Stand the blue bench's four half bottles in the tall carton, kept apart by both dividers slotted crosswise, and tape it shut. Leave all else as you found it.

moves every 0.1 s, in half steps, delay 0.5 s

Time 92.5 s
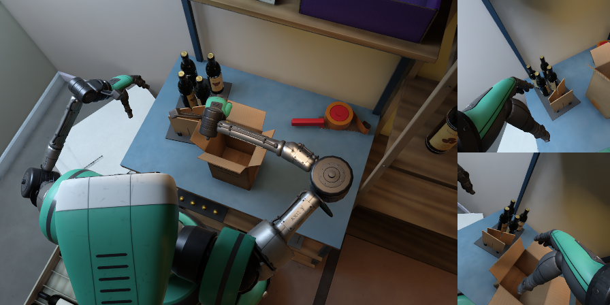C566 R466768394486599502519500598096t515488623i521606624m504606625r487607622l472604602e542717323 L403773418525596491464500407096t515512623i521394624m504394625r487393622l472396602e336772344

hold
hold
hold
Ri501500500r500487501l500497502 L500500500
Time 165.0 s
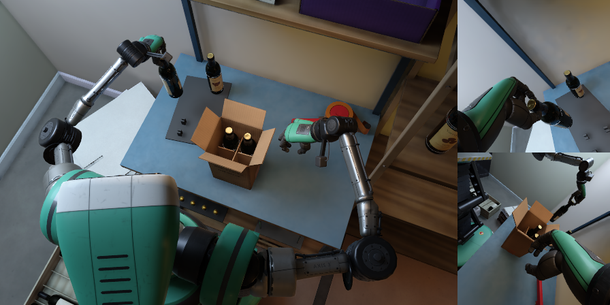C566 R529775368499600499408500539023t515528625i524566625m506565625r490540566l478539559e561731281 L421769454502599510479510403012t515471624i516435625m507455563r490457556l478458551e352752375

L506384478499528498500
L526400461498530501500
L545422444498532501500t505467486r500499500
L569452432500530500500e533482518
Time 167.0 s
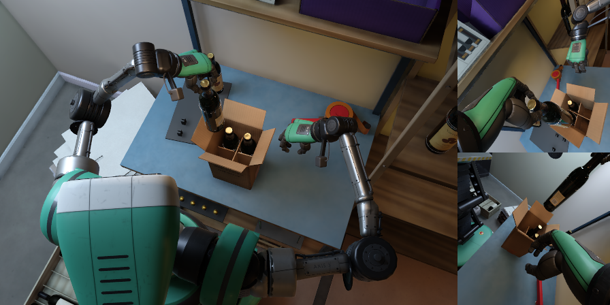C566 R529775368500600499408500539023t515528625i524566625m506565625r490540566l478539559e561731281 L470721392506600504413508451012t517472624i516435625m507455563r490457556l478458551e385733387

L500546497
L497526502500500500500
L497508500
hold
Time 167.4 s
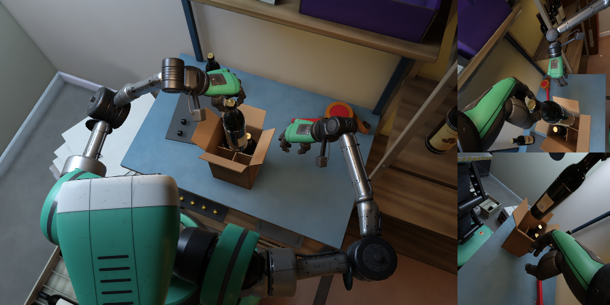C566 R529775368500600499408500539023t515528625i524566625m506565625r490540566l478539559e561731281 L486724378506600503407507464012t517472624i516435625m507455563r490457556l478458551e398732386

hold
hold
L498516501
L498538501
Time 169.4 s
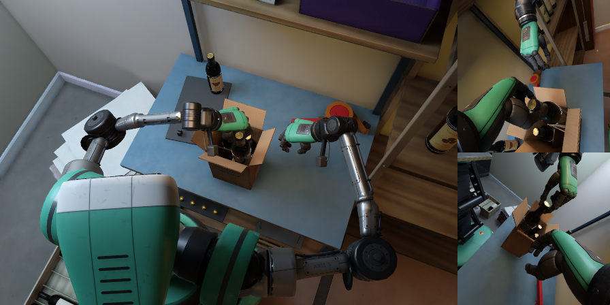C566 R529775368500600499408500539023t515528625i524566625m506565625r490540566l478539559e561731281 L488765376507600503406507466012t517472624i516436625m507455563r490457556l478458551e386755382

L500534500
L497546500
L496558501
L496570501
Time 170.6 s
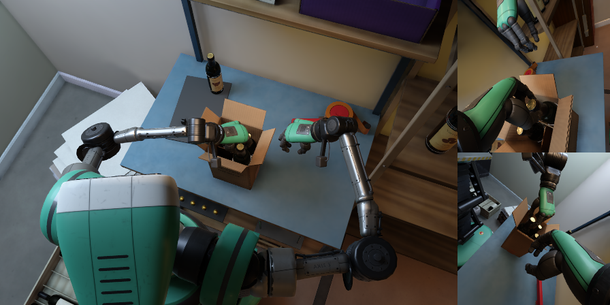C566 R529775368500600499408500539023t515528625i524566625m506565625r490540566l478539559e561731281 L488790377506600503406507466012t516472624i516435625m507455563r490457556l478458551e379766376

L500522500
L499512498
hold
hold
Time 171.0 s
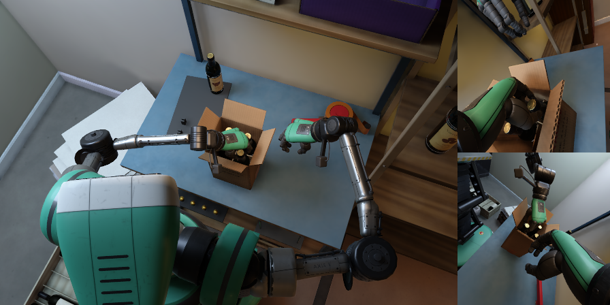C566 R529775368500600499408500539023t515528625i524566625m506565625r490540566l478539559e561731281 L487802377507600503406507467012t516472624i516435625m507455563r490457556l478458551e377770373

hold
L500502500t502474491i504525490
Lt500491498i501509498
Lt500501500i499500500
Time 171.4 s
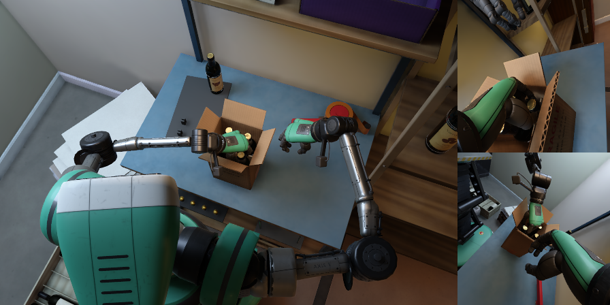C566 R529775368500600499408500539023t515528625i524566625m506565625r490540566l478539559e561731281 L487806377507600503406507467012t516472624i516435625m507455563r490457556l478458551e376771372

Li499499500
Lt501501500i500498500
Lt501501500i500498500
Lt501502500i500497500
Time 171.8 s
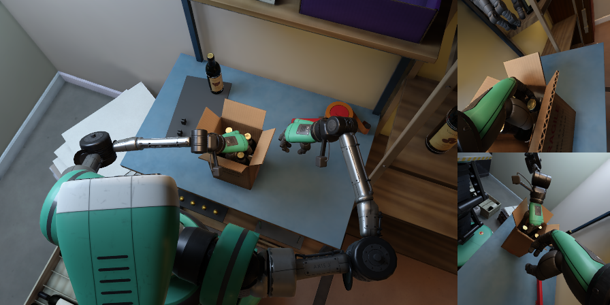C566 R529775368500600499408500539023t515528625i524566625m506565625r490540566l478539559e561731281 L487806377507600503406507466012t516472624i517435625m507455563r490457556l478458551e376771372

hold
Lt501502500i500500499
L500498497i500501500
L499496496t501502499
L499486496
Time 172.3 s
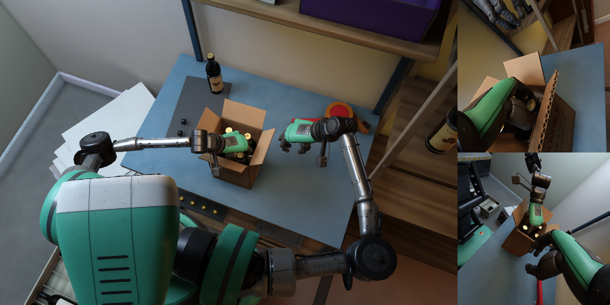C566 R529775368500600499408500539023t515528625i524566625m506565625r490540566l478539559e561731281 L487807377507600503406507466017t516475624i516432625m507455563r490457556l478458551e376771372

L496472495
L498450497
L499430498
L500410500t500501501m500501502r500501502l500501501
L499398506500498500500t499504501i500495500m500502506r500503503l500502504
L494404529500492500500t498509501i499489500m500502507r500503505l501503504
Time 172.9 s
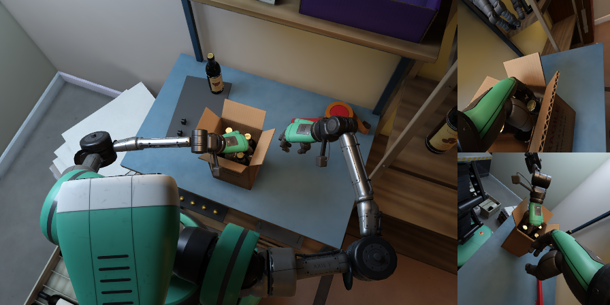C566 R529775369500600499408500539023t515528625i524566625m506565625r490540566l478539559e561731281 L487806377506600503406507467018t516476623i516432625m507455563r490457556l478458551e376771372

L485420556500486500500t499510500i499488500m500501507r500501506l501501505
L475450583500482500500t499507500m500500505
L470476600500478500500m499499504r500501503l500500503
L470490607500474500500r500500502e479478508
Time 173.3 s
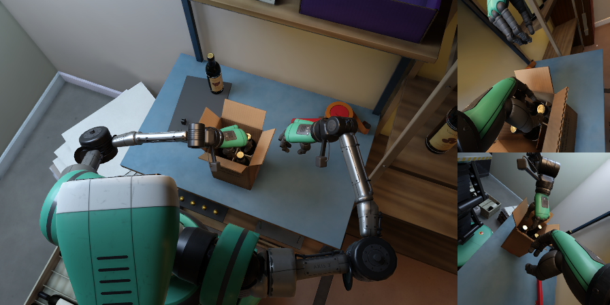C566 R529775368500600499408500539023t515528625i524566625m506565625r490540566l478539559e561731281 L487792377507600503406507466019t517478623i516432625m507455563r490457556l478458551e378767375

L471492609500474500500m500500501r500500502l500500502
L471490609502474499500
L470492607502474499500r500500501
L470492607502474499500
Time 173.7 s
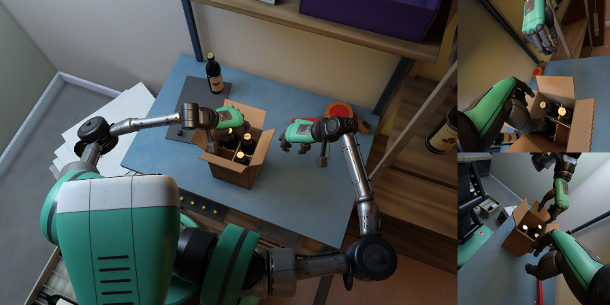C566 R529775368500600499408500539023t515528625i524566625m506565625r490540566l478539559e561731281 L484776387507600504409508459034t515487624i515420625m507457572r490459563l479460557e378760379

L470490607502474499500
L470490607502472499500
L470492607502472499500
L472492606502474499500
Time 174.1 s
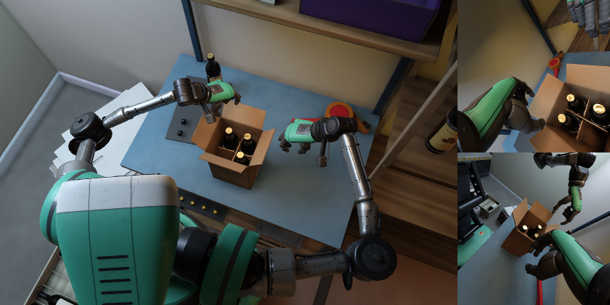C566 R529775368500600499408500539023t515528625i524566625m506565625r490540566l478539559e561731281 L478774410506600504418508443036t515489624i515419625m506456574r490460565l478461559e375756381

L472492606502474499500
L470492607502474499500
L472492606502474499500
L472492603503474500500
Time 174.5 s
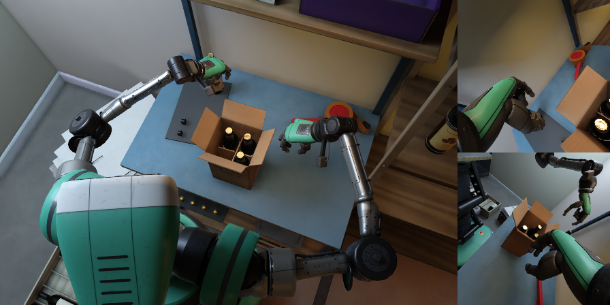C566 R529775368500600499408500539023t515528625i524566625m506565625r490540566l478539559e561731281 L471772432506600506431508428036t515489624i515419625m506457574r490460566l478460559e376753382

L474492596503476500500
L479492576502482499500
L487494552502488499500
L495496526
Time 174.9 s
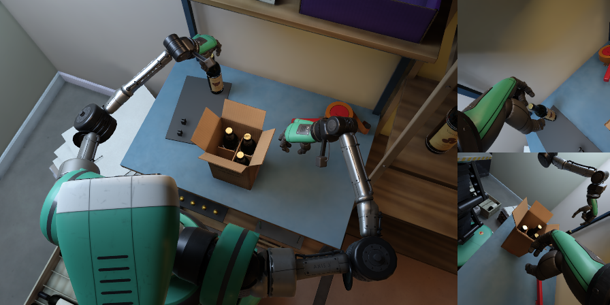C566 R529775368500600499408500539023t515528625i524566625m506565625r490540566l478539559e561731281 L465771455505600507446508416036t515488624i515419625m506457574r490460566l478460559e382748384

hold
hold
L500500500
hold
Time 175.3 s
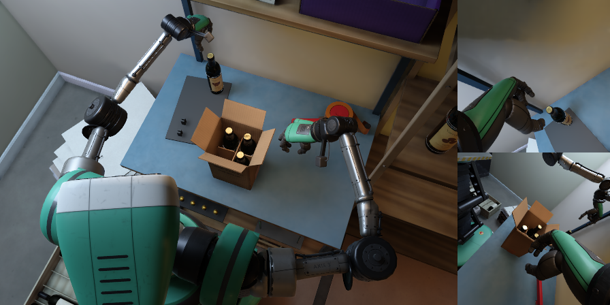C566 R529775368500600499408500539023t515528625i524566625m506565625r490540566l478539559e561731281 L459769474504600507460508409036t515488624i515419625m506457574r490460566l478460559e392741386

hold
R500500500 L500500500
R500508500e498522501 L500508500e502512499
R500524500e498552501 L499524498e506534498
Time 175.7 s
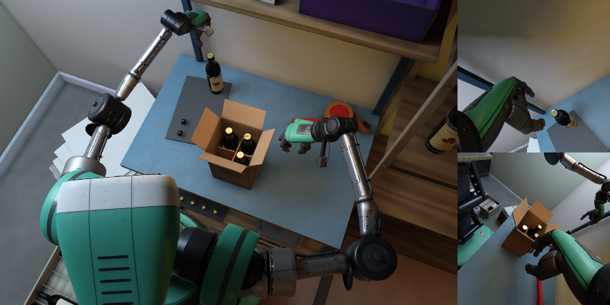C566 R529775368500600499408500539023t515528625i524566625m506565625r490540566l478539559e561731281 L458769478504600508462509408036t515488624i515419625m506457574r490460566l478460559e395739386

R499542498e497570502 L499544498e509556498
R500550500e497574502 L502552499e510562497
R500542500e498564504 L503544500e509554498
R500532500e500552503 L501532502e506544501
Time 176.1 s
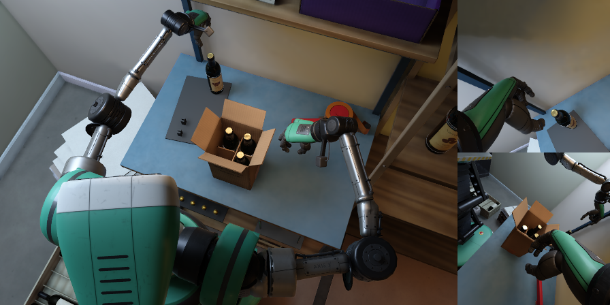C566 R529775368500600499408500539023t515528625i524566625m506565625r490540566l478539559e561731281 L458769478504600508462509408036t515488624i515419625m506457574r490460566l478460559e395739386

R500532500e500550503 L500532500e505544504
R499536498e501554504 L499536498e505550504
R500536500e498558504 L499536498e505552504
R500532500e499556506 L500532500e505548504
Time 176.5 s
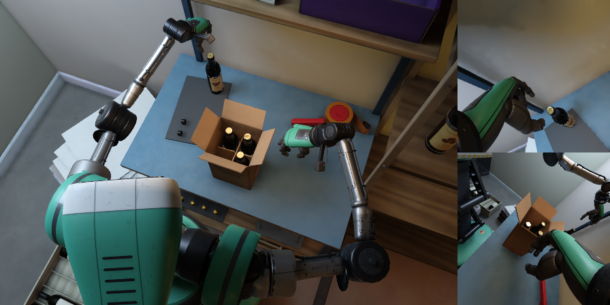C566 R529784368500600499408500539023t515528625i524566625m506565625r490540566l478539559e561743281 L458779478504600508462509408036t515488624i515419625m506457574r490460566l478460559e397748385

R500532500e499558506 L500532500e507548502
R499528498e498560507 L500528500e508550504
R499516498e498554507 L499514498e510540503
Re498532507 L500500497e508520501
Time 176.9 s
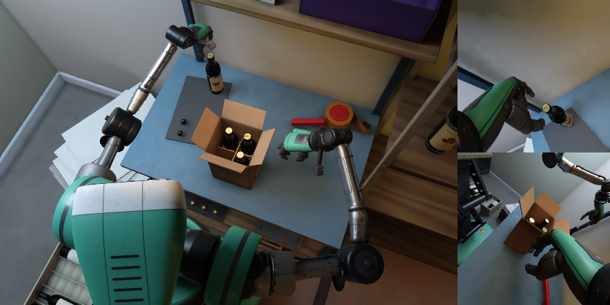C566 R529792368500600499408500539023t515528625i524566625m506565625r490540566l478539559e560754281 L458786478504600508462509408036t515488624i515419625m506457574r490460566l478460559e398758385

R500496500
hold
hold
L503522510
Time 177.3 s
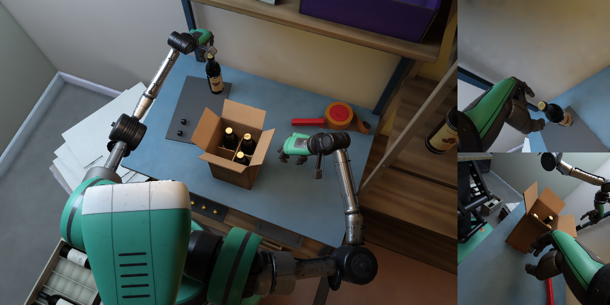C566 R529798368500600499408500539023t515528625i524566625m506565625r490540566l478539559e560767282 L458793478504600508462509408036t515488624i515419625m506457574r490460566l478460559e399769386

L507540522500498503500t500497500i500503500
L508552524t500495500i500505500
L506552515t500495500i500505500
L502550506t500496500i500505500
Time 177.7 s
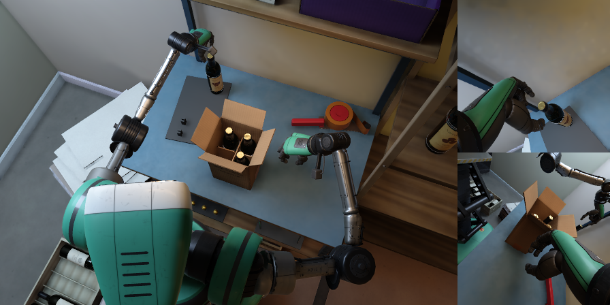C566 R529798368500600499408500539023t515528625i524566625m506565625r490540566l478539559e560771283 L458792478504600508462509408036t515488624i515419625m506457574r490460566l478460559e400772386

L501542502t500496500
L500524500t500496500
Lt501492499i501508499m500500499
Lt500499500i500501500m500500501
